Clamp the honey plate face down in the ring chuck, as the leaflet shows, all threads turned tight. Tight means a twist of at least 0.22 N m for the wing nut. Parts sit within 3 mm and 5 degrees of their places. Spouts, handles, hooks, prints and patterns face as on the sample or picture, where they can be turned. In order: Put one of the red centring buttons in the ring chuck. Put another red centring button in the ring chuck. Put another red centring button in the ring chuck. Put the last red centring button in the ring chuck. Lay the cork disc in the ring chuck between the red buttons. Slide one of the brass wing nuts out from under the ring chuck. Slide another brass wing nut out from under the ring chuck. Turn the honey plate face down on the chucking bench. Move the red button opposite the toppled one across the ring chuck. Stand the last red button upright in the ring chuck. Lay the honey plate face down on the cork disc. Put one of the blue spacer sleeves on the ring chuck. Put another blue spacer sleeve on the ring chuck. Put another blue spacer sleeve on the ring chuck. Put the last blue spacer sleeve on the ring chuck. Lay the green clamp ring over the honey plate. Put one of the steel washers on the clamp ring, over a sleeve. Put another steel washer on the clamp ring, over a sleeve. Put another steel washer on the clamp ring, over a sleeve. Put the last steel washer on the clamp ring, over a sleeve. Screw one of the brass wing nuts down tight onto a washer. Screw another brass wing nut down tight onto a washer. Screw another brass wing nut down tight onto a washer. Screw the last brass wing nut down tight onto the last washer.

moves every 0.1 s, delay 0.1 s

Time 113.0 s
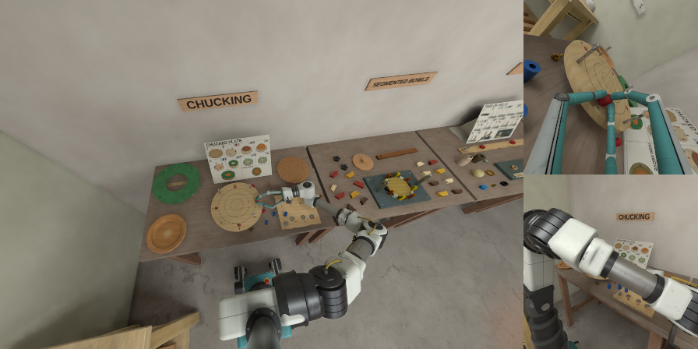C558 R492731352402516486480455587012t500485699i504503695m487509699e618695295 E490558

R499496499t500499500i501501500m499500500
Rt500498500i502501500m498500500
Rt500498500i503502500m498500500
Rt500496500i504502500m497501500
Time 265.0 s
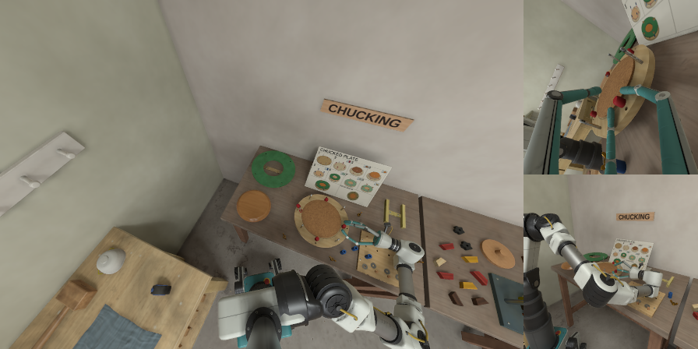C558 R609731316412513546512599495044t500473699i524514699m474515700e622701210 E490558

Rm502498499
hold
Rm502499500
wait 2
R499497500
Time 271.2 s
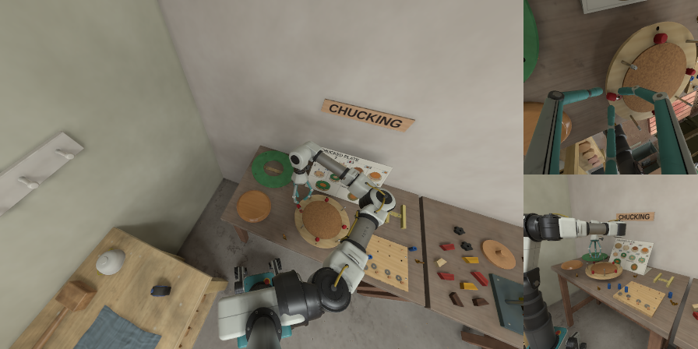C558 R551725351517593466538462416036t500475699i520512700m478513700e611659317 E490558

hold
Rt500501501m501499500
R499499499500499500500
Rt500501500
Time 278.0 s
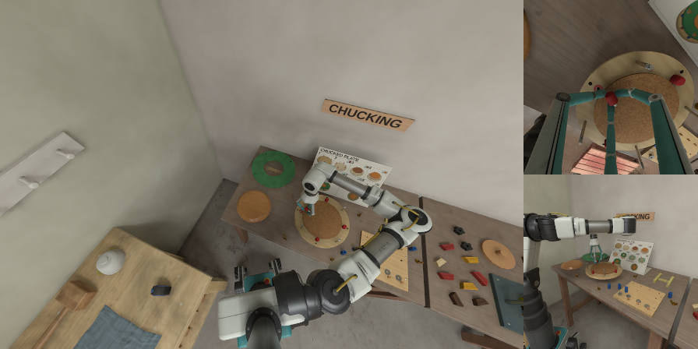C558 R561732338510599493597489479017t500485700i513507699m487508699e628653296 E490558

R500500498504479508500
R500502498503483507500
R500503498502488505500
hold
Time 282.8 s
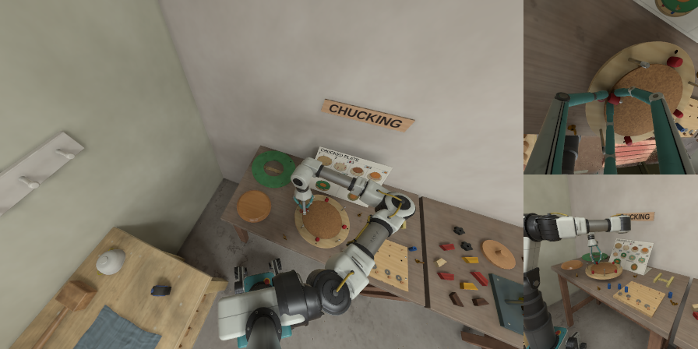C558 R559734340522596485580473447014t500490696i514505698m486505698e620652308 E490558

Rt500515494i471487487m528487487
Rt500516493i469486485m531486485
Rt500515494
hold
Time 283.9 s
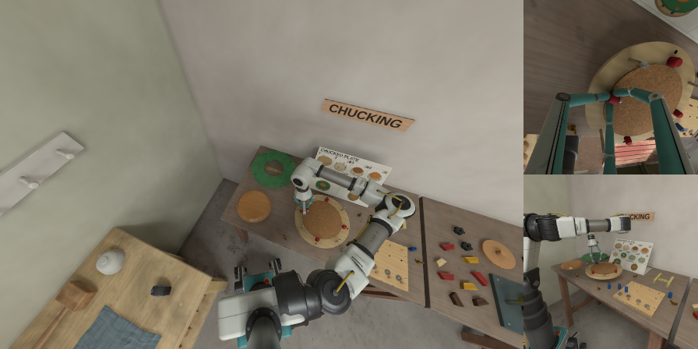C558 R559733340522596485580473447011t500492695i513505697m487505698e620652308 E490558

R500479495509499516500t500505499i481495493m519495493
R501484493513498523500t500504499i482495494m518496494
R502489492516498527500i483496494m517496494
R502493493518498530500t500503499
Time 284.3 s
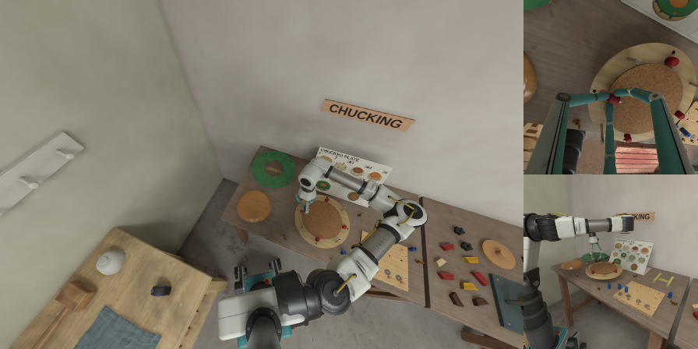C558 R559728340510599493584488446013t500491696i514505698m486505698e627651298 E490558

R501495493518498531500i483496494m517496494
R501496493518498531500i483497494m516497494
R501497493518498531500
R501498493519499531500e514510407
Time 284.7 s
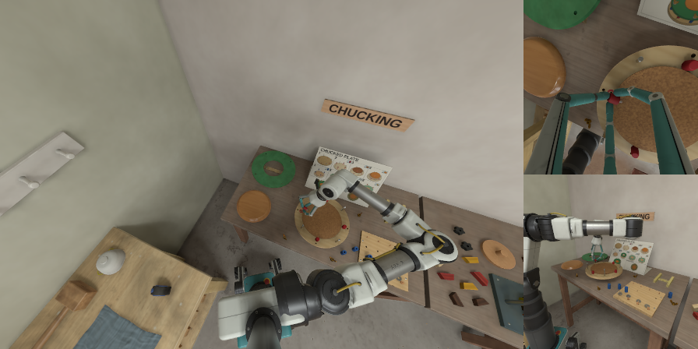C558 R556726339477597511583525450013t500491696i514505698m486505698e639654272 E490558

R501499494519499531500i484497495
R501500495519499531500t500502500
R502502496519499531500
R504505497519499531500m516497495
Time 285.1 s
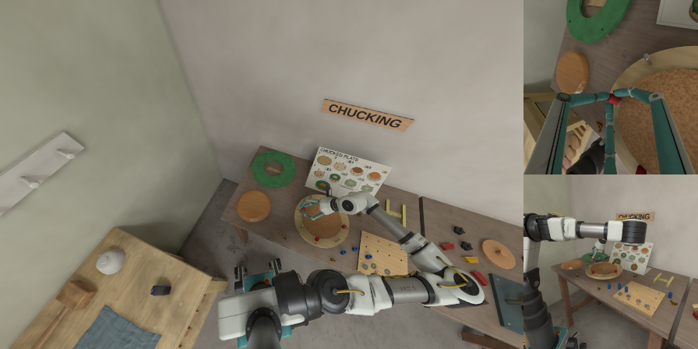C558 R554725338446580527569560460013t500491696i514506698m486506698e642657245 E490558

R505507498519500531500e488545445
R505509499518500528500e484558456
R502509499516499525500e483559467
R499506499511499517500e486545480
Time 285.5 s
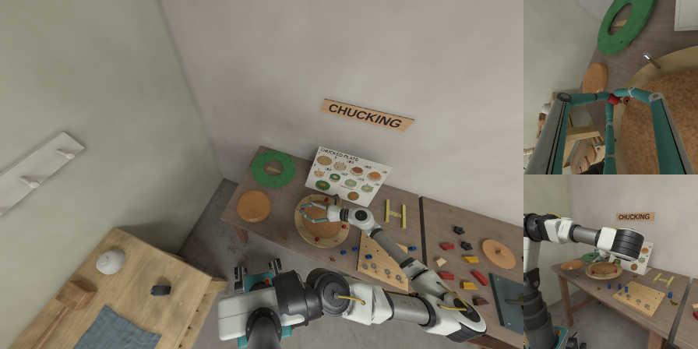C558 R554725339424552540545586474013t500491697i514506698m486506698e639668228 E490558

Re491527490
Rm516498495
hold
Rt500502499
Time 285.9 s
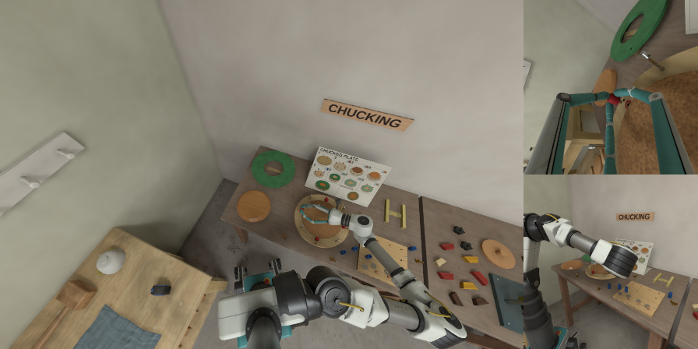C558 R554726339417536543532593483013t500491697i514506698m486506698e636679223 E490558

Rm516497495
hold
hold
R499503499500500499500
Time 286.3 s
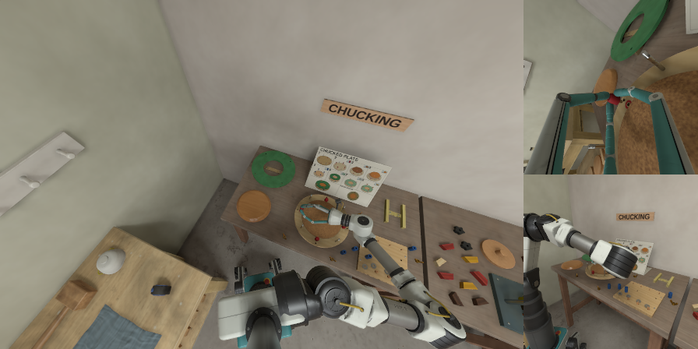C558 R554726339417536543532593483013t500491696i514506698m486506698e636679223 E490558

R498508499
R498511499500500498500
R498511499i483497494
R499507499
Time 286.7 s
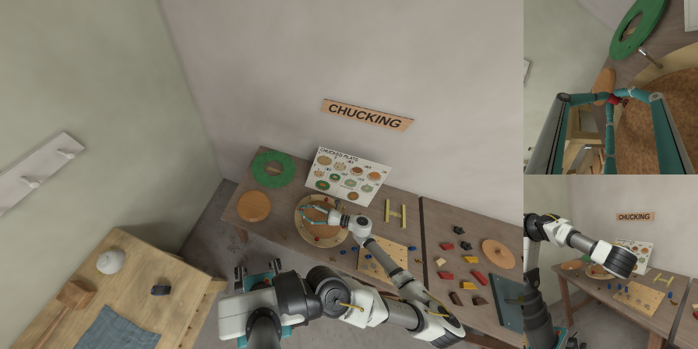C558 R554729339418537543533593483013t500491696i514506698m486506698e636679223 E490558

R499504499
hold
hold
hold
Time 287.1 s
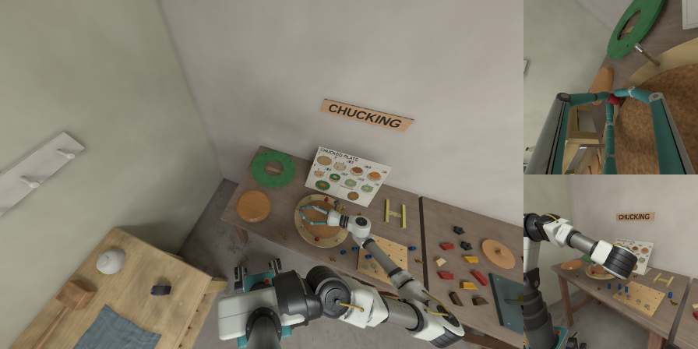C558 R554730339418537543533593483013t500491696i514506698m486506698e636680224 E490558

hold
Re501497503
R499501499499500500500e504490505
R499504500m517497494e506485509
R499507500e506485510
R499506500e504490507
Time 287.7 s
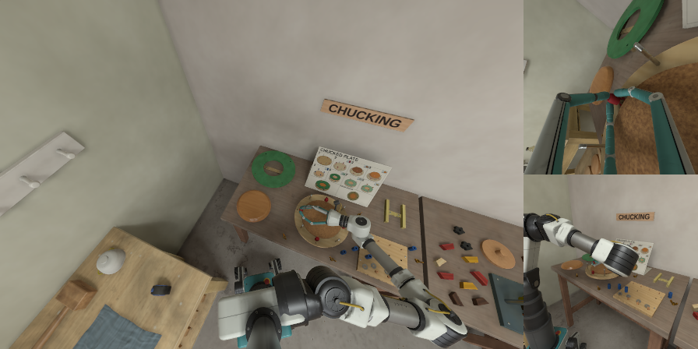C558 R554731339418537543533593483013t500491696i514506698m486506698e637677225 E490558

Re502495504
hold
hold
Rm516498495
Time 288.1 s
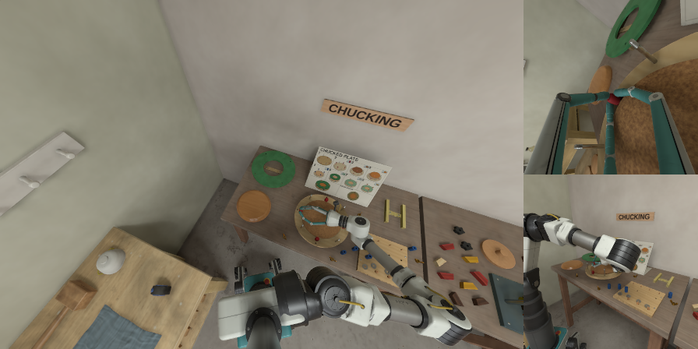C558 R554733339418538543533593482013t500491696i514506698m486506698e638674227 E490558

hold
Rt500501500i485497495m514498496
Ri493499498m506499498
Rt500499500i501500500m499500500
R499498499500500501500i501501500m499501500
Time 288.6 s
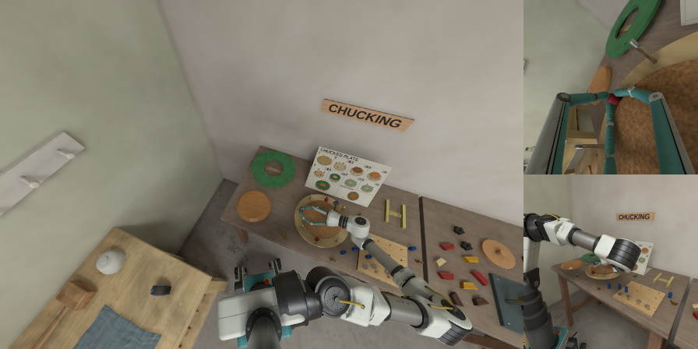C558 R554733339418538543533593482014t500491697i514505698m486506698e638674227 E490558

Rt500498500i501501500m499501500
Rt500498500i501502500m499502500
R499499500500500500500t500496500i503503500m497502500
Ri504503500m496503500
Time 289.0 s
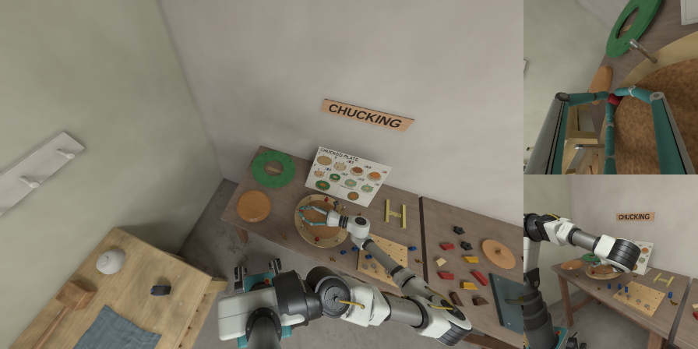C558 R554732339417537543532593482018t500489696i516506698m484507698e638674227 E490558

Ri504503500
Rt500499500
Ri503503500
R499499499m498503500
R499497499i503504501
Rm497503500
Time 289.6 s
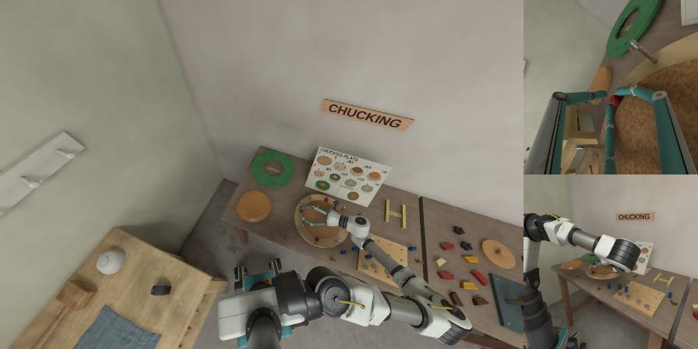C558 R554732339418537543533593482024t500485696i518507697m481508698e638674227 E490558

hold
hold
R499489499m500501500
R498480500499500499500t500494501i504504501m497503501
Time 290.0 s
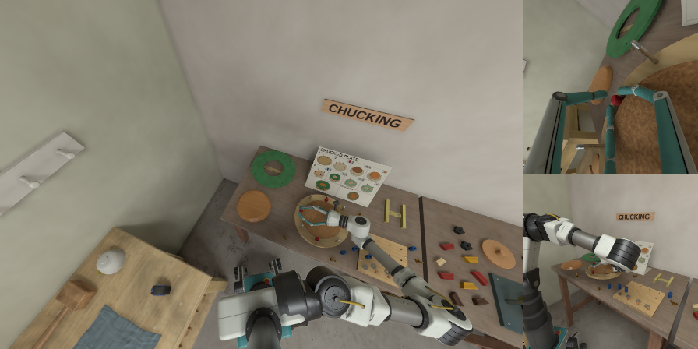C558 R554732339418537543533593482028t500485696i520510698m479510698e638674227 E490558

R488474502497500495500t500485502i509506501m492505501
R477476504495500490500t500479502i512508500m488508501
R465485507492501486500t500478502i514509500m485509501
R457494509490501483500t500480501i515509500m484509501
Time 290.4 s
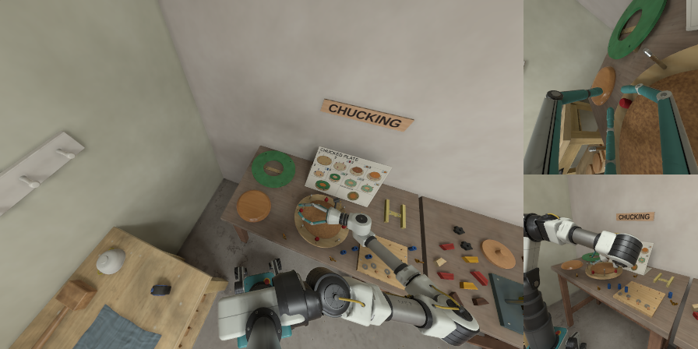C558 R551726339419542542537591480049t500471698i528516699m472516699e639668229 E490558

R452501510489502482500t500485501i512507501m488507501
R450504510489501482500t500491500i507504500m493504500
R449506510489501482500
R451506510490502482500
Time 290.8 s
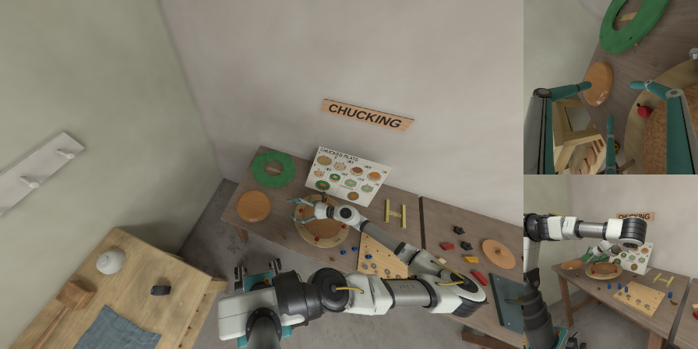C558 R539727342430561537553579470088t500450700i544525700m456525700e642656248 E490558

R452507512490503481500
R448508514488503478500
R442510516487504476500
R436511518486504473500
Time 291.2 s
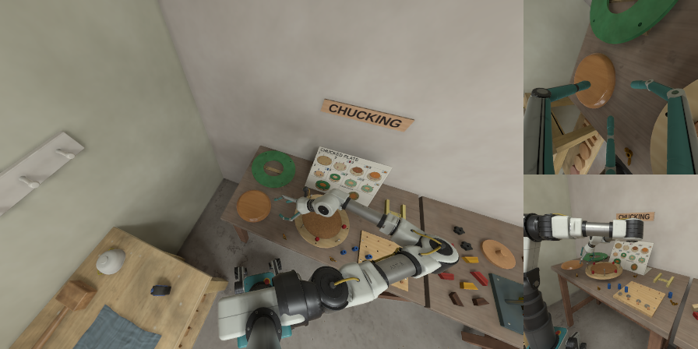C558 R524731344443577529567563461090t500449699i544525699m455525700e637657276 E490558

R432511518485504472500
R430511517485503471500
R431511515485503472500
R433512514486502473500
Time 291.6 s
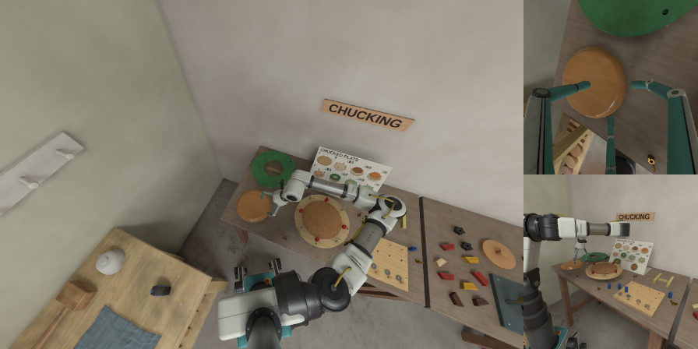C558 R506736349469594516579535450090t500449699i544525699m455525700e613660315 E490558

R443510510488502477500
R455508507491501482500e420496536
R472504503495501489500
hold
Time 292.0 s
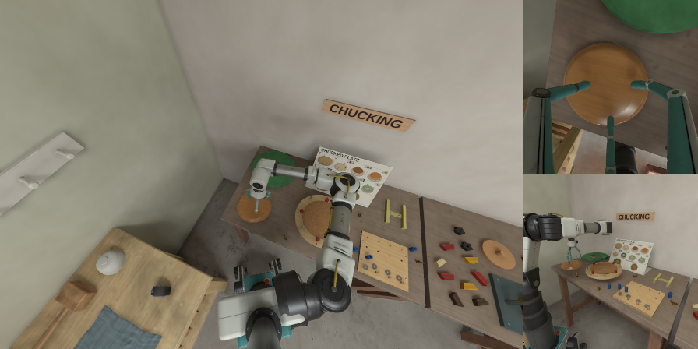C558 R490740352495600502583505445090t500449699i544525699m455525700e581659335 E490558

R495500499
hold
R499499499500500500500
hold
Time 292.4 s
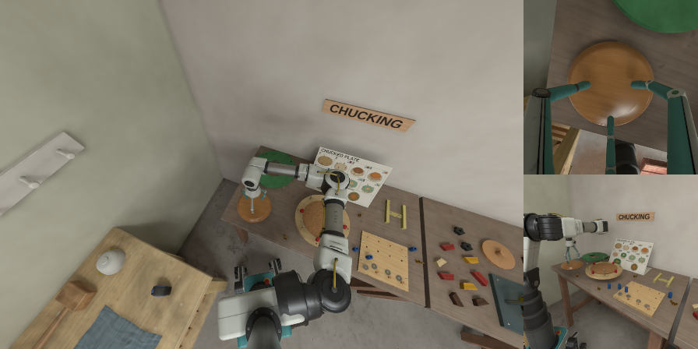C558 R488741353500600500583500445090t500449699i544525699m455525700e575658338 E490558

R499499499
hold
hold
hold
R500500500
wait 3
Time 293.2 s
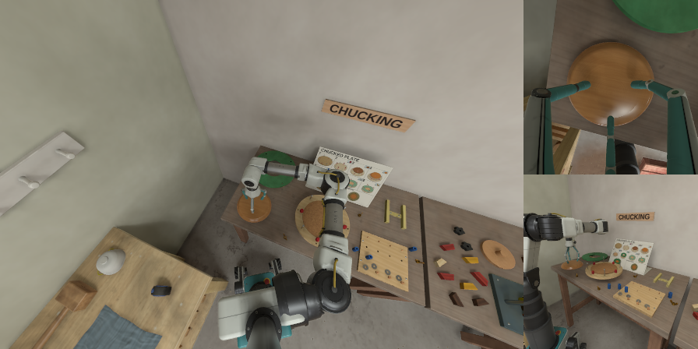C558 R487741353500600500583500445090t500449699i544525699m455525700e574658338 E490558

R499499499
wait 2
Rt500498500i502501500m498501500
Rt500482500i516509500m485509500
Rt500457496i538522495m463522495
Rt500441488i553531487m447531487
Rt500447484i547527483m453528483
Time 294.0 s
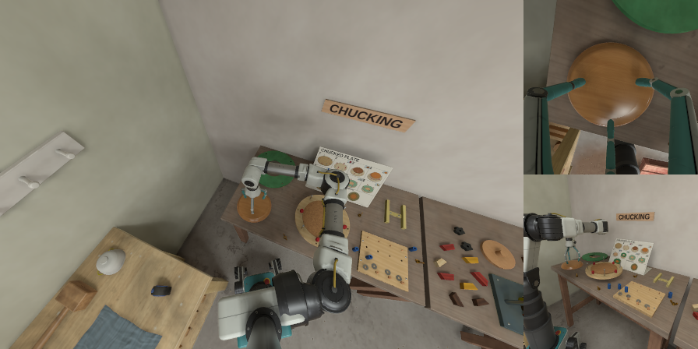C558 R487741353500600500583500445128t500429699i560535699m440535700e574658338 E490558

Rt500469487
Rm489506493
hold
hold
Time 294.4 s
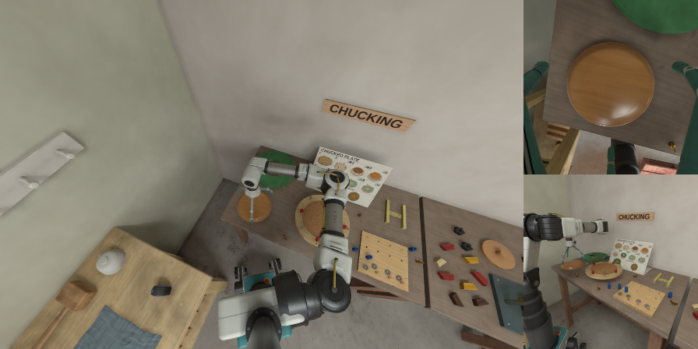C558 R487741353500600500583500445175t500376683i607561683m394562683e574658338 E490558

R499506499t500501501
R499514499t500507504i491495505m509495505
R499521499t500503501i498499501m502499501
R499522499t500506503i492495505m508495505
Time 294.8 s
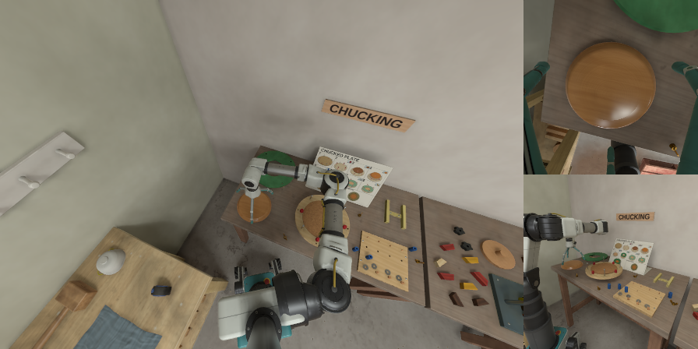C558 R487744353500600500583500445175t500380685i603559685m397560685e574659338 E490558

R499520499t500499499i502501498m498501498
R500517499
R499515498
R499513498
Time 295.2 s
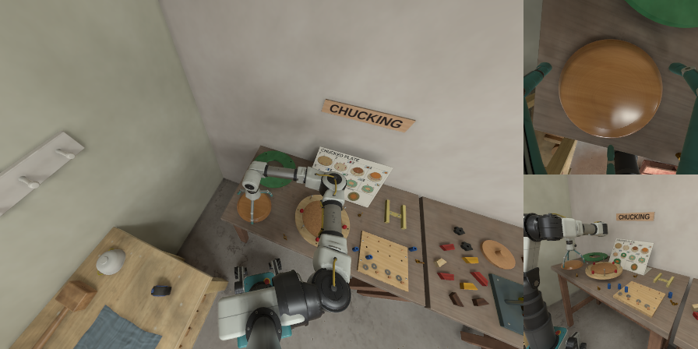C558 R488750353500600500583500445175t500380685i603559684m397559684e574663338 E490558

R499509499
hold
hold
hold
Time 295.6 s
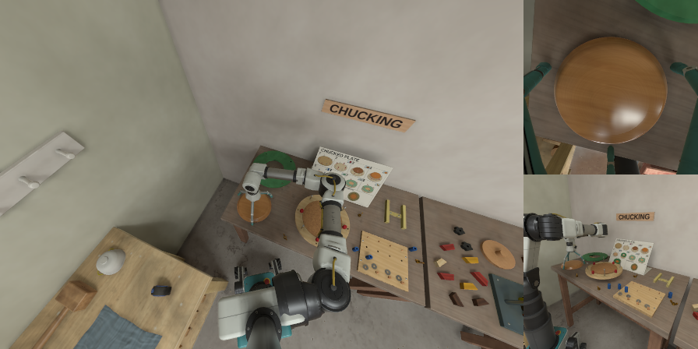C558 R487753353500600500583500445175t500380685i604560684m396560684e573665338 E490558

hold
R499500499t500502500i497498502m503498502
R499502499t500502501i496498503m504498503
Rt500511505i484491508m516491508
Rt500501501i499499501m501499501
Rt500512504i487493506m513493506
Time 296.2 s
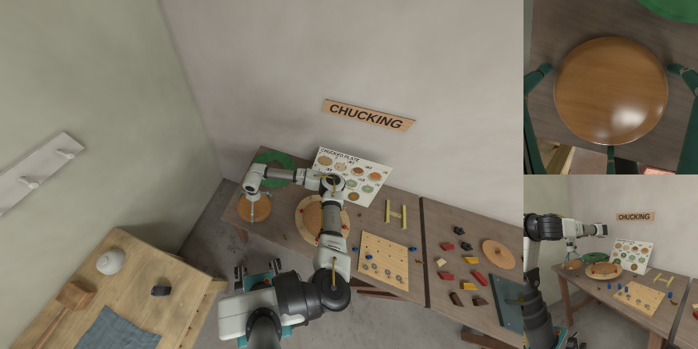C558 R487754353500600500583500445175t500383686i598557687m402557687e573665338 E490558

Rt500497499i505503498m497503499
Rt500498499i504503498
Rt500496499i505503498m495503498
Rm498501499
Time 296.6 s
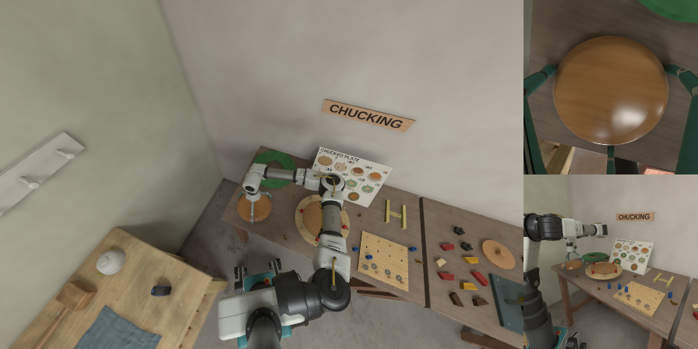C558 R487754353500600500583500445175t500385687i599557687m401557687e573665338 E490558

Ri500501500
R500500499t500504502i496498503m504497503
Rt500507505i494497505m506496505
hold
Rt500505504i494496505m505497504
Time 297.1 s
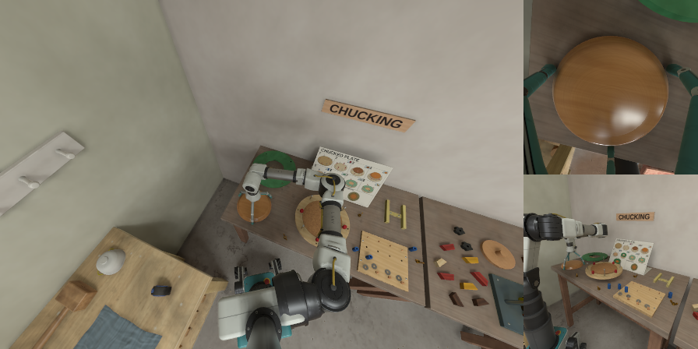C558 R487754353500600500583500445175t500387688i599558688m401557688e573665338 E490558

Rt500503501i496497502m504498502
Rt500513505i485491507m515491507
Rt500523507i472484510m528484510
Rt500529509i464479512m537479512
Rm536478511
hold
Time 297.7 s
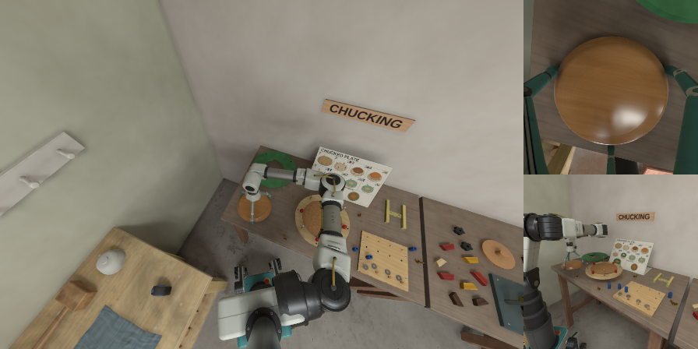C558 R487754353500600500583500445175t500391691i595556691m405557690e573665338 E490558

hold
Rm534478511
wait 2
R499499498
R499496498
R499493498
R499491499i465481511m534477511
R499489499
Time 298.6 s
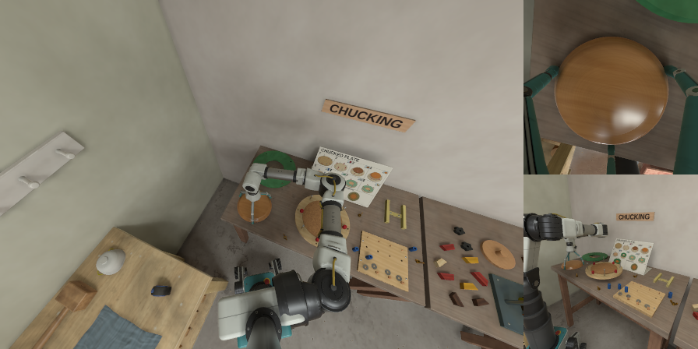C558 R487753353500600500583500445175t500391691i595556691m405556690e574665338 E490558

R499489499
hold
R499493499
hold
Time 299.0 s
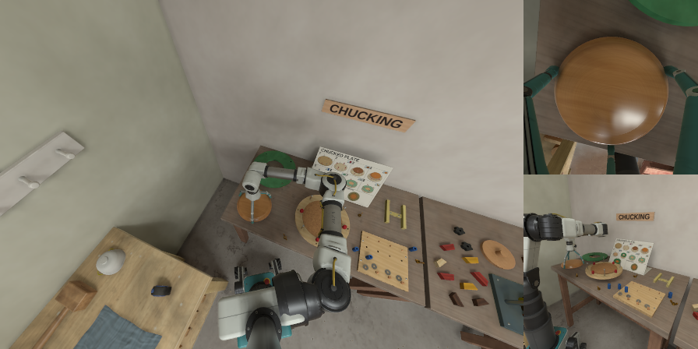C558 R487751353500600500583500445175t500391691i595556691m404556690e574663338 E490558

hold
hold
hold
R502489498
R505479496
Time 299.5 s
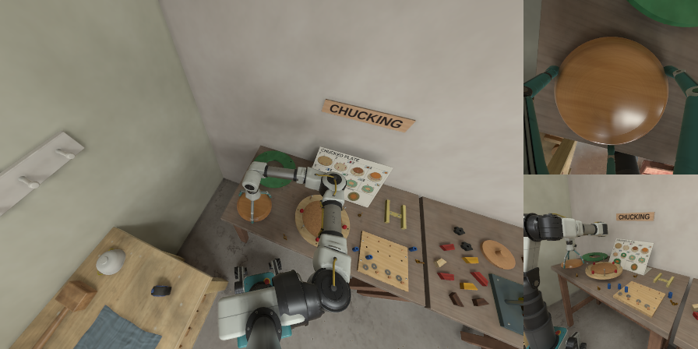C558 R487750353500600500583500445175t500391691i595556691m404556690e574663338 E490558

R509465495
R512456493
R514451493
R516449492
